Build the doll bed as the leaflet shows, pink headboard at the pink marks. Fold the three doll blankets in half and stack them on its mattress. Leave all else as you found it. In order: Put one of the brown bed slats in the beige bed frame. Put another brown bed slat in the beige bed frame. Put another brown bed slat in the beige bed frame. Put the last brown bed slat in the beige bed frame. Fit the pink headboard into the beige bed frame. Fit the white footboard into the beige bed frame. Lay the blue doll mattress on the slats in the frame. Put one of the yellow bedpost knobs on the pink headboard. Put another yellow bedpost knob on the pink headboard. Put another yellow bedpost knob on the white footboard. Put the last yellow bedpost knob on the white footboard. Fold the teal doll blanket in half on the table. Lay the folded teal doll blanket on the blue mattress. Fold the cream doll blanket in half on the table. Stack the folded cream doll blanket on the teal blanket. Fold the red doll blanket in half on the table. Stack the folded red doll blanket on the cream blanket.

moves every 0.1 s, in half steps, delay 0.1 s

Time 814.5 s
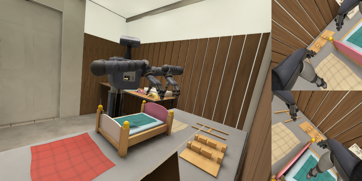C509 R541539457500600500581500441096t515488623i521605624m504606625r487606622l472605602e452505429 L576539489500600500450500586096t515512623i521394624m504394625r487393622l472395602e611490577

R568512571500498500500e592500528 L567512571
R564526567 L562526569
R559540562 L559540562
R548564547 L548564549
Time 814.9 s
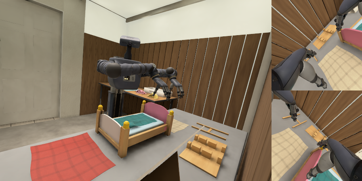C509 R555545471499600500581501442096t515488623i521605624m504606625r487606622l472605602e471507436 L590544504500600500450500586096t515512623i521394624m504394625r487393622l472395602e605500602

R534582532 L534582534
R518594518e516548516 L520592518
R509596507e503544510 L511594507
R504584504 L504584504
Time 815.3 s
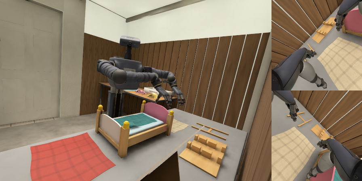C509 R560564476499600500581501442096t515488623i521605624m504606625r487606622l472604602e476517440 L596564509500600500450500586096t515512623i521394624m504394625r487393622l472395602e602504608

R504568504 L502568502
R502548502 L502548502
R500530500 L500530502
R500514500 L500514502
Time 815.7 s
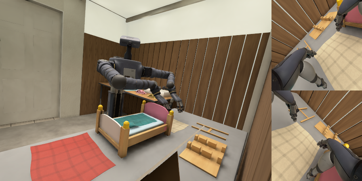C509 R561575477500600500581500442096t515488623i521605624m504606625r487606622l472604602e476523441 L596575509500600500450500586096t515512623i521394624m504394625r487393622l472395602e603504606

hold
hold
hold
Re502482496
Re509454493
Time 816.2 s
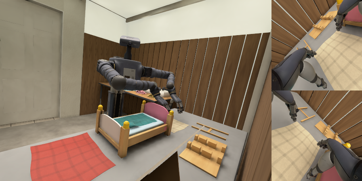C509 R561576477500600500581500442096t515488623i521605624m504606625r487606622l472604602e476522441 L596576509500600500449500586096t515512623i521394624m504394625r487393622l472395602e603504606

Re515436494
Re514436496 L500500498
Re516436502
Re515446504 L500500500
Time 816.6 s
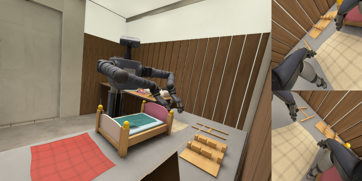C509 R561576477500600500581500442096t515488623i521605624m504606625r487606622l472604602e480509440 L596576509500600500449500586096t515512623i521394624m504394625r487393622l472395602e603504606

hold
hold
hold
R500508498 L500508500
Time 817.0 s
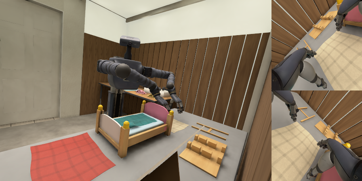C509 R561576477500600500581500442096t515488623i521605624m504606625r487606622l472604602e480505441 L596576509500600500449500586096t515512623i521394624m504394625r487393622l472395602e603504606

R500516498500502500500 L500516498
R498528498e504510504 L498528498500502500500
R498536496500504500500 L500536496500504500500
R499544494500506500500 L500546496500504500500
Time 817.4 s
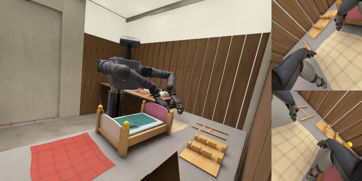C509 R560581476500600500581500441096t515488623i521605624m504606625r487606622l472604602e481508441 L596580509500600500450500587096t515512623i521394624m504394625r487393622l472395602e604505603

R500550496500506500500 L498550496500504500500e515500470
R498546496500506500500 L498546496500504500500
R498536496 L500536496500504500500
R498526496500502500500 L500526498
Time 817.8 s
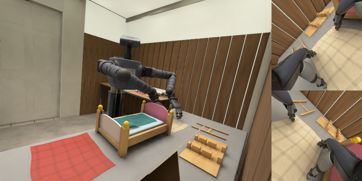C509 R560590475500600500578501437096t515488623i521605624m504606625r487606622l472604602e482514443 L596590508500600500453500588096t515512623i521394624m504394625r487393622l472395602e607505598

R498518498500502500500 L500516498
R500512500 L500512500
R500508500 L500508500
R500508500 L500506500
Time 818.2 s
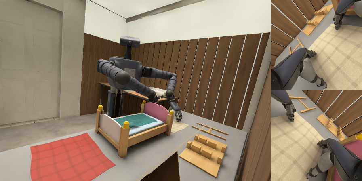C509 R560594475500600500577501436096t515488623i521605624m504606625r487606622l472604602e482517443 L596594508500600500454500589096t515512623i521394624m504394625r487393622l472395602e607506596

R500508500 L500508500
R500506500 L500506500
R500504500 L500504500
hold
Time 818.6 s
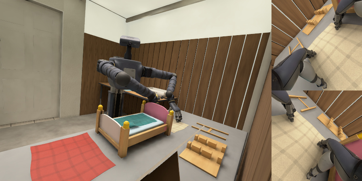C509 R560595475500600500577500436096t515488623i521605624m504606625r487606622l472604602e482518443 L596595508500600500454500589096t515512623i521394624m504394625r487393622l472395602e608506595

hold
Lm500499500
hold
Rt500504501i500493501m500496500r500496500l500497502 Lt500492501i500504501m500505500r500504500l500503502
Ri500490501m500495500r500495500 L500502500t500491501m500506500r500505500
R500504500t500506501m500494500r500495500l500497502e498508500 L500502500500500500500t500492501i500506501r500505500
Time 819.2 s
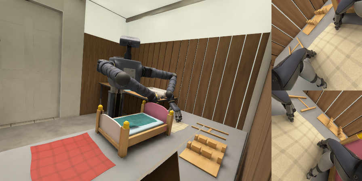C509 R560596475500600500577500436096t515490624i521601625m504606625r487604622l472603603e482518443 L596595508500600500454500589096t515507624i521397625m504395625r487396622l472397603e608506595

Rt500507501i500493501m500494501r500495500l500496502e496512500 Lt500494500i500506500m500507500r500505500l501503502
Ri500493501m500493501r500495500 L500502500500500500500t500494500m500507501r500505500l501504502
Rt500506500r500495500l500497501 Lt500494500i500504500m500506501r500505500
Rt500505500r500495500 L500502500t500493500i500505500m500506501r500505500l500502501
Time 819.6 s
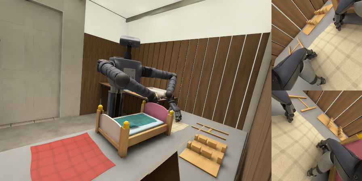C509 R560596475500600500577500437086t515496624i521591626m504603625r487597622l472598605e481519443 L596595507500600500454500589083t515500624i521404625m504401625r487402622l472401605e608506595

Rt500505500i500497500m500494501r500495500 Lt500492500i500505500r500505500l500503501
Rt500506500m500494500r500495500l500494503 Lt500493500i500505500r500505500l500503501
Rt500506500r500495500l500486504 Lt500494500i500505500m500505500r500505500
Rt500506500i500497499m500499500r500495500 Lt500495500i500505500r500505500l500506502
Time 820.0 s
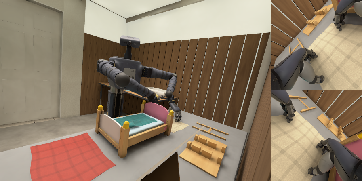C509 R560596475500600500577500437079t515501624i521589626m504601625r488591622l472594607e481519443 L596595507501600499454501589072t515493624i521410625m504402625r488409621l472405607e608506595

Rt500506500r500495500 Lt500495500i501505500m500505500r500505500l500512502
Rt500506500i500495500r500495500l500496500 Li501505500m500505500r500505500l500511502
Rt500506500i500494500r500495500l500497500 Lt501495500i500505500m500505500r500505500l500508501
Rt500506500i500494500r500495500l500497500 Li500505500m500505500r500505500l500506500
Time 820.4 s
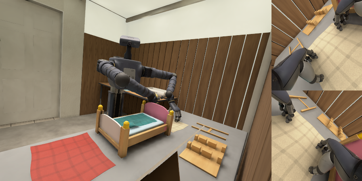C509 R560596475500600500577500437073t515505624i521585625m504601625r488585622l472582610e481519443 L596595508500600500454500589064t514489624i521416625m504406625r488415621l472417609e608506595

Rt500506500i500495500r500495500l500497500 Li500505500m500505500r500505500l500505500
Rt500506500i500495500r500495500l500497500 Lt500496500i500505500m500505500r500505500l500505500
Rt500506500i500495500r500495500l500497500 Lt500496500i500505500m500505500r500505500l500506500
Rt500506500r500495500l500497500 Lt500496500i500505500m500505500r500505500
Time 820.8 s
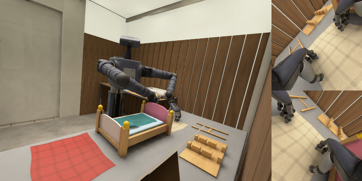C509 R560596475500600500577500437067t515509624i521581625m504601625r488579622l472578610e481519443 L596595507500600500454500589058t515487624i521419625m504410625r488421622l472423609e608506595

Ri500495500r500495500l500497500 Lt500496500i500505500m500505500r500505500l500505500
Rt500505500r500495500l500496500 Lt500496500i500505500m500505500r500505500l500505500
Rt500505500i500495500r500495500l500496500 Lt500496500i500505500m500505500r500505500l500505500
Rt500505500r500495500l500496500 Lt500501500i500505500m500505500r500505500l500505500
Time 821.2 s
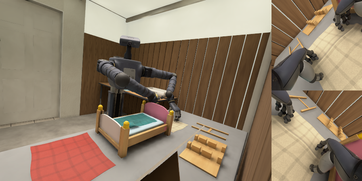C509 R560595475500600500577500437063t515512624i521579625m504601625r488572622l472574610e481519443 L596595507500600500454501589052t515485624i521421626m504416625r488428622l472430609e608506595

Rr500495500l500495500 Lm500505500r500505500l500505500
Rt500505500i500495500r500495500l501495500 Li500506499m500505500r500505500l500505500
Rt501500500i501500500r500495500l501494500 Lm500505500r500505500l500505500
Rt501509499i500495499m500496500r500517500l500517500 Lm500505500r500505500l500505500
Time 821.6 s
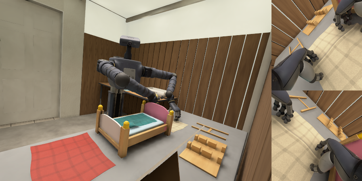C509 R560595475500600500577500436061t515514624i521579626m504601625r488566622l472568610e481519443 L596595507500600499454501589048t515485624i522423625m504422625r488434622l472437609e608506595

Rt502519497i500490498m500493500 Li499504500m500505500r500505500l500505500
Rt502527495i499485498m500491501 Li500504500r500505500l500505500
Rt502524494i500487498m500490500r500502500l501502499 Lm500505500r500505500l501505500
Rt501515496i500490498m500488500r500495500l500495499 Li500504500m500505500r500505500l501505500
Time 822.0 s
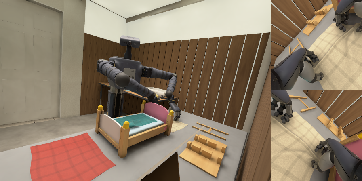C509 R560596475500600500577500437033t516534621i520567624m504598625r488583622l472585610e481519443 L596595507500600500454501589044t515485624i521429625m504424625r488440622l472443609e608506595

Rt500508498i500493499m500487500r500493500l500493500 Li500504500m500501500r500505500l500505500
Rt500505499i500494499m500489500r500493500l500494500 Lr500505500l500505500
Rt500505499i500495499m500490500r500495500l500495500 Li500504500r500505500l500504500
Rt500506499i500494499m500490500r500495500l500496500 Li500504500r500505500
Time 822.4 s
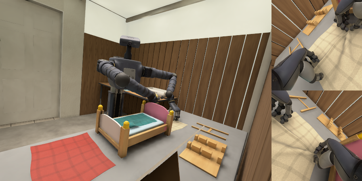C509 R560596475500600500577500437015t517544619i521559623m504588625r488575622l472577609e481519443 L596595507500600499454501589042t515485624i521434625m504424625r488447622l472449609e608506595

Rt500507498i500493499l500496500 Lm500501500r500505500
Rm500492499r500497500 Li500504500r500504500
Rt500508497i499491498m500493499r500497500l500497500 Li500504500
Rt500509496i499490497m500494499r500497500l500497500 Li500505500
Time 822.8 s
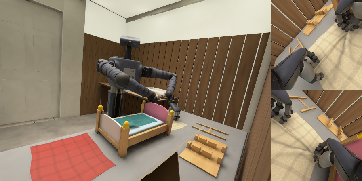C509 R560596475500600500577500437010t517545619i521559624m504580624r488571622l472573609e481519443 L596595507500600499454501589040t515485624i521437625m504424625r487451622l472451609e608506595

Rt500510496m500497500r500497500l500497500 Li500506500
Rt501510496i500489496m500497500r500497500l500497500 Lt501490500i500504499m500501500r500489500l499493501
Lt501480497i499509497m500504499r500485500l500485500
Rt501511496i499488496m500498500r500498500l500498500 Lt502471494i499514495m500508499r500488500l500487500
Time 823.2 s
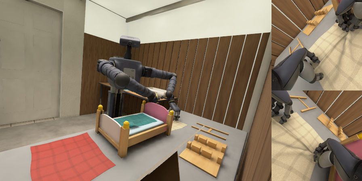C509 R560595475500600500577500437007t517545620i521559624m504575624r488567622l472569609e481519443 L596595507500600499454501589034t515481624i521439626m504425625r487447622l472447610e608506595

Lt502474493i499515495m500509498r500496500l501494499
Ri499487496 Li499512496m500507499r500502500l500501500
Rt501512495i500486496m500499500r500498500l500499500 Lt502488496i499511497m500505499r500504500l500504500
Rl500498500 Lt502487495i499512496m500504499r500505500l500504500
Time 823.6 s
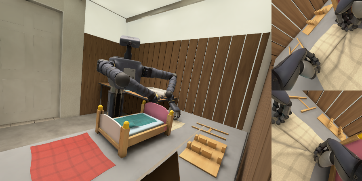C509 R560595475500600500577500437006t517546620i521560625m504574624r488566622l472567609e481519443 L596596508500600500454500589005t515461621i520447624m504435623r487440622l472439609e608506595

Ri499485495m500498500 Li500513496m500504500l500504500
Rt501513495r500499500 Lt502485494i500514495m500504500r500504500l500503500
Rr500499500l501499500 Lt502484494i499514495l500503500
Rt501513494i499484494 Lt501483494i497515495m500503500r500503500l501503500
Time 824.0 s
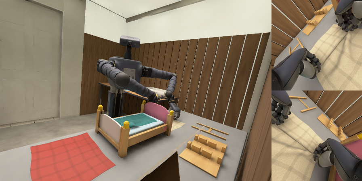C509 R560595475500600500577500437005t517546621i521560626m504572624r488564622l472566609e481519443 L596595507500600500454500589002t516461622i523448625m504440623r487446622l472443609e608506595

Rt501514494m500499500r500498500l500498500 Lt501483493m500503499r500503500l501503500
Lt502482493i498516494m500504500r500503500l500503500
Ri500483494m500499500 Lt503480492i499517493m500503499r500503500l500503500
Rm500499500 Lm500503500
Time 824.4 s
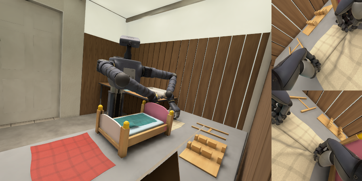C509 R560595475500600500577500437004t516547621i520560626m504571624r488562622l472564609e481519443 L596595507500600499454501589000t515460622i522449626m504443623r487449622l472447609e608506595

Ri499482494 Lt502481492i497518492r500502499l500502500
Rm500499500r500499500 Lm500503500l500502500
Rl500499500 Li499519492r500502500
Rt501515493i499482494m500499500 Lt503481492
Rr500499500 Lt503482493i498517493m500501499r500500501
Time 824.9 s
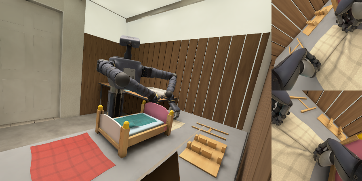C509 R560595475500600500577500437004t517546621i521560626m504570624r488561622l472563609e481519443 L596595507500600499454501589000t515459622i522449626m504446624r487452622l472450610e608506595

Rm500499500 L502504504508500503500t502495498i499503499m500493501r499490501l498493501
Rt501516493i498481493l500499500 L502500504515500506500t502515502i501484501m500482502r498475502l498479502
Rm500499500 L504498504515500508500t503526502i503474500m500483502r500476500l501474500
Rr500499500 L500494502515500508500t501527502i501473498m500483501r501478499l502477499
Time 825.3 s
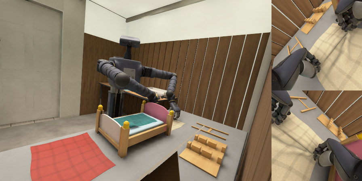C509 R560595475500600500577500437003t517547621i522560627m504569624r488560622l472562609e481519443 L596595508496600507454492588023t515471624i521437627m504431625r486431624l470432611e608506594

Rm500498500l501499500 L498494502513500505500t500515500i500479497m500490500r502489498l502488498
R496508496t501516492 L496496500508502503500t500505500i500490498r501494499l501494499
Ri498480492m500499499r500499500 Li500499500
Rm500499499l500499500 L498500502i500503501
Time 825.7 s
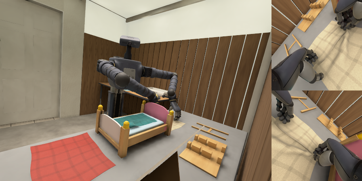C509 R560595475500600500577500437002t516547621i521560627m504568624r488559622l473561609e481519443 L595594509493599514455485588053t515486624i521417624m504421625r488420622l473419609e609505593

L499500506
L497498506
L496498504
L496500504
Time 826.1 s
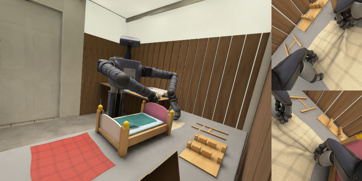C509 R560595475500600500577500437002t515547621i520560627m504568623r488558622l473560609e481519443 L594593510493599514455485588051t515486624i521421625m504421625r488420622l473419609e608505594

L496500504
L497500506
L499500506
L499500506
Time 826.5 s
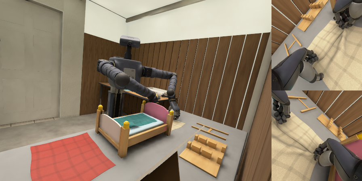C509 R560595475500600500577500437002t515547621i520560627m504568623r488558622l473560609e481519443 L594593512493599514455485588051t515486624i521421625m504421625r488420622l473419609e608505595

L498500504
L498500504
hold
hold
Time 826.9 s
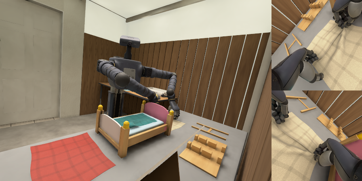C509 R560595475500600500577500437002t515547621i520560627m504568623r488558622l473560609e481519443 L593593513493599514455485588051t515486624i521421625m504421625r488420622l473419609e607505596

hold
L498502502494498497500
L496506504487498493500
L496508504483500492500
L498508504483500492500
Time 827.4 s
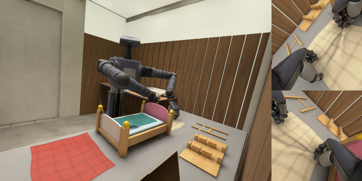C509 R560595475500600500577500437002t515547621i520560627m504568623r488558622l473560609e481519443 L593594513497600508454492588051t515486624i521421625m504421625r488420622l473419609e606506599

L498508502485500494500
L498508500487500493500
hold
L500504502
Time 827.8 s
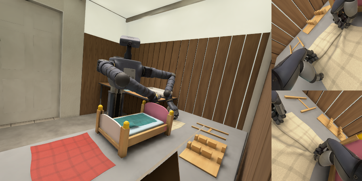C509 R560595475500600500577500437002t515547621i520560627m504568623r488558622l473560609e481519443 L593595513502600497454503589052t514487624i521421625m504421625r488420622l473419609e605506601

Lt501499500
hold
Lt501499500
hold
Lt501495500i500504500m500504500r500504500l500503500
L504506498t501488500i500512500m500512500r500512500l500511500
L506506495498500500500m500512500r500512500
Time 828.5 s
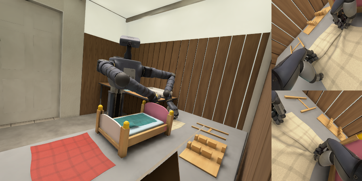C509 R560595475500600500577500437002t515547621i520560627m504568623r488558622l473560609e481519443 L593595513502600497454503589048t514485624i521423625m504423625r488422622l473421609e605506601

L505504491t501499500i500511500m500512500r500512500l500510500
L507506491498500498500t502492499i500501500m500501500r500505500
L507506491t502481497i500505499m500502499r500503500l500504500
L507506491t503469493i500509497m500503497
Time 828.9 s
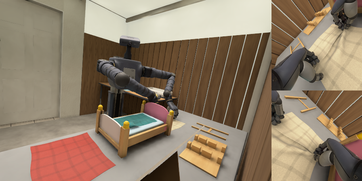C509 R560595475500600500577500437002t515547621i520560627m504568623r488558622l473560609e481519443 L593595512502600496454504589039t514487625i521433625m504434625r488435622l473432610e606506601

L509504489498500498500t503468493i500510497m501505498r500501500l500502500
L505502491498500498500t502480494i500509498m501506499r500504500l500504500
L503500494498500498500i500507499m500506500r500505500l500505500
R496508500 L504500496498500498500t501493498m500506499r500505500l500505500
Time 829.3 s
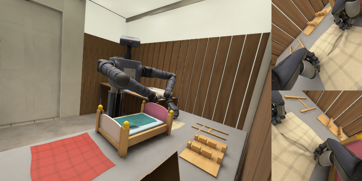C509 R560595475500600500577500437002t515547621i520560627m504568623r488558622l473560609e481519443 L594596511503600495454505589001t516457619i521443623m505439624r488438622l472436610e606507599

L506502495496500498500t501491497i499508498m500506499r500505500l500505500
L506502495t500493498i499507498r500504500l500504500
Lt500497500i499505499m500504500r500504500l500504500
L502502498t499500501i500503500m500502500r500503500
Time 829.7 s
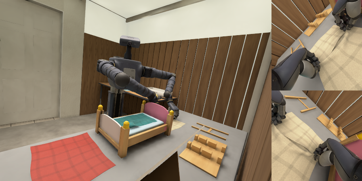C509 R560595475500600500577500437002t515547621i520560627m504568623r488558622l473560609e481519443 L595595510503600493455508589000t517458621i520444624m504443624r488445622l472443610e606507599

L502502498t499503502r500503500l500503500
Lt499504502i500502500m500502500r500503500
Lt499504502l500502500
Lt499503501
Lt499503501r500501500l500502500
Rt502515493i500480493 Lt500501500
Rt502514494m500501500 L500502502t500495499i500503499m500502500
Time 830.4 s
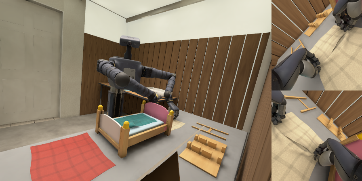C509 R560595475500600500577500437002t516547621i521560627m504568623r488558622l473560609e481519443 L595595509504600493454508589002t516462623i521445625m504445624r488449622l472447610e606507599

Rt502513495i499481494 Lt501489496i500507498m500504499
Rt501512495i498482494 Lt501487495i500508497
Rt501511495 Lt501487495i500508497m500505498r500501500
Rm500500501r500499500 Ll500501500
Li499508497
Lr500501499
Li499509497m501505498
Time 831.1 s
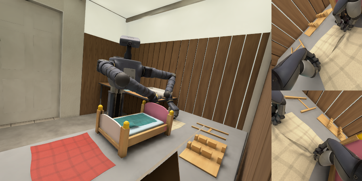C509 R560595475500600500577500437002t516547622i521560627m504569624r488558622l472559609e481519443 L595595510504600493454508589000t516460622i521446625m504446625r488451622l472449610e606507599

Rl500499500 Lt501487495r500501500
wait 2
Rt501511496 Ll501501500
Lm500506498
hold
Rm500499500
Rt501511495i499481494r500499500 Lr500501500
L500504502
Rl500499500 Lt501486495
Rt501512495
R498502498 L500496500
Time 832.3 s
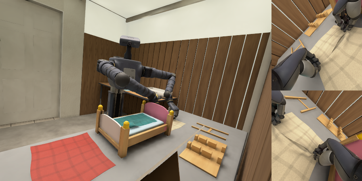C509 R560595475500600500577500437002t516547622i522560628m504568624r488557622l472559609e481519443 L595595510504600493455508589000t516460623i521446625m504446625r488452622l473450610e606507599

R498494498 L500488500i499510497
R498480500 L500476500l500501500
R498466500i498481493m500499499 L498464500m500506497r500501500
R500456500 L498456500t501485495
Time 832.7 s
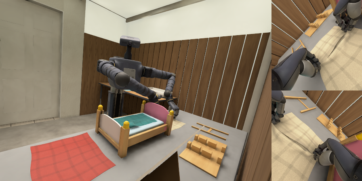C509 R560592475500600500577501436002t516547622i523560628m504568624r488557622l472558609e481516442 L595592510503600493454507589000t516460623i521447625m504447625r488452622l473450610e605506602

R500452500m500499500 L500452500500498500500i499510496
R500452500e497468492 L502452500502498502500t501485494
R500452500500498500500e499462494 L500452498t501485494i500511496m501505499
R500450500r500499500 L500452498502500502500m501504499
